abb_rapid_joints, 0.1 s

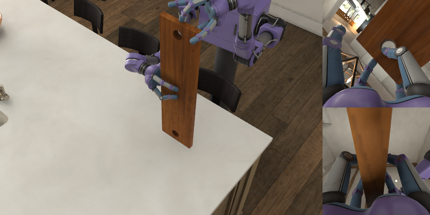R joints 57 -8 69 109 -100 -65, 735 84 436, 10 100 -1, -67 7 74, 48, tips 0 -38 179, 29 0 179, 0 29 179, -34 -1 180. L joints 98 -1 68 71 -111 29, 742 91 807, 78 -59 -22, -18 12 -98, 24, tips 0 34 183, 115 0 177, 0 -10 171, -115 0 177. Camera 1758 689 1664, -54 -37 -75, -56 83 0
T_ROB_R: MoveAbsJ [57.2,-8.0,69.1,109.4,-99.6,-65.3], vmax, fine, tool0;
T_ROB_R: g_MoveTo 48.2;
T_ROB_R: Set_thumb [0.0,-38.3,179.1];
T_ROB_R: Set_index [29.4,0.0,179.1];
T_ROB_R: Set_middle [0.1,29.5,179.1];
T_ROB_R: Set_ring [-34.3,-1.4,179.6];
T_ROB_L: MoveAbsJ [98.2,-1.0,67.8,71.3,-111.0,28.8], vmax, fine, tool0;
T_ROB_L: g_MoveTo 24.2;
T_ROB_L: Set_thumb [0.0,34.2,182.9];
T_ROB_L: Set_index [115.4,0.0,177.1];
T_ROB_L: Set_middle [-0.4,-9.6,171.4];
T_ROB_L: Set_ring [-115.4,-0.1,176.6];

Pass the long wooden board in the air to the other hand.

T_ROB_R: MoveAbsJ [55.1,-8.4,74.3,110.0,-102.1,-56.2], vmax, fine, tool0;
T_ROB_R: g_MoveTo 26.9;
T_ROB_R: Set_thumb [0.0,-25.5,173.6];
T_ROB_R: Set_index [13.7,0.0,170.6];
T_ROB_R: Set_middle [0.1,13.7,170.6];
T_ROB_R: Set_ring [-13.3,0.0,170.1];
T_ROB_L: MoveAbsJ [101.2,-2.1,63.2,67.7,-111.0,31.2], vmax, fine, tool0;
T_ROB_L: g_MoveTo 9.6;
T_ROB_L: Set_thumb [0.5,0.5,165.2];
T_ROB_L: Set_index [115.1,0.0,177.2];
T_ROB_L: Set_middle [-0.1,4.7,161.2];
T_ROB_L: Set_ring [-115.5,-0.1,176.5];
